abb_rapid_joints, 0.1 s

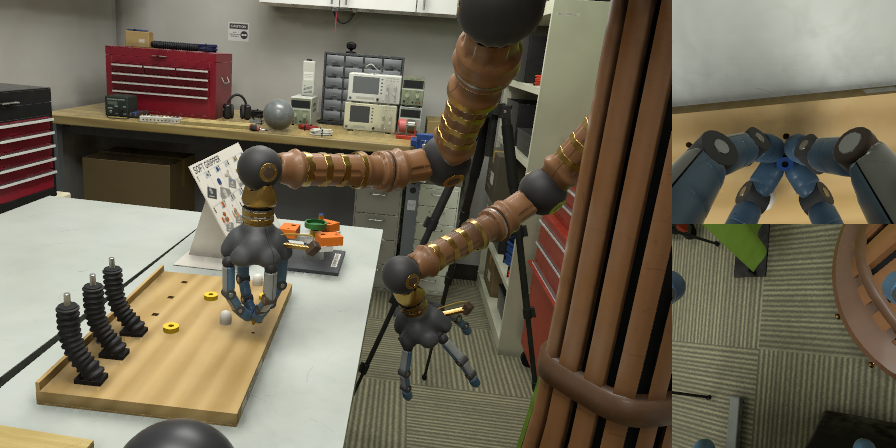R joints 4 36 -106 79 35 -103 -6, 361 17 620, 5 -52 -85, -13 84 -52, 195, tips 0 -110 179, 109 0 179, 0 109 179, -109 0 179. L joints -39 51 115 122 -45 -93 -87, 395 474 810, 0 0 -100, -100 -7 0, 8, tips 0 14 178, 13 0 178, 0 -14 178, -15 0 178. Torso joints 414. Base. Camera -601 907 1311, 82 -50 -28, -50 -86 7
T_ROB_R: MoveAbsJ [4.3,35.8,-105.9,79.1,34.6,-103.2,-6.1], vmax, fine, tool0;
T_ROB_R: g_MoveTo 195.4;
T_ROB_R: Set_thumb [0.0,-109.6,178.9];
T_ROB_R: Set_index [109.4,0.0,179.0];
T_ROB_R: Set_middle [0.0,109.4,179.0];
T_ROB_R: Set_ring [-109.4,0.0,179.0];
T_ROB_L: MoveAbsJ [-38.8,51.3,114.7,122.3,-44.9,-93.2,-86.7], vmax, fine, tool0;
T_ROB_L: g_MoveTo 7.9;
T_ROB_L: Set_thumb [0.0,13.9,178.1];
T_ROB_L: Set_index [12.9,-0.3,178.1];
T_ROB_L: Set_middle [0.4,-13.5,177.9];
T_ROB_L: Set_ring [-14.8,0.3,177.8];
Set_torso [414.2];
Set_base [0.0,0.0,0.0];

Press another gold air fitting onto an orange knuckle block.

T_ROB_L: MoveAbsJ [-40.3,52.0,111.8,123.3,-46.9,-95.3,-87.9], vmax, fine, tool0;
T_ROB_L: g_MoveTo 0.0;
T_ROB_L: Set_thumb [0.0,3.3,172.2];
T_ROB_L: Set_index [-4.9,-0.1,167.2];
T_ROB_L: Set_middle [0.2,3.7,167.5];
T_ROB_L: Set_ring [2.1,-0.5,167.6];
Set_base [-0.1,0.0,0.0];
